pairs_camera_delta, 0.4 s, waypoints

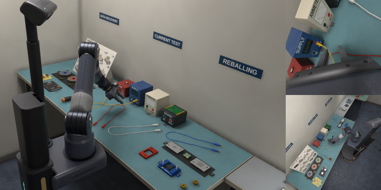R -134 31 1939, 64 60 47, -15 71 -69, 34. Base. Camera 1018, 6 -89 -46

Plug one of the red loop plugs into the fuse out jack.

position x=-29 y=+15 z=-29 rotation rx=+2.8 ry=+23.4 rz=+20.7 | base forward=+0 left=+0 turn_left=+0.0
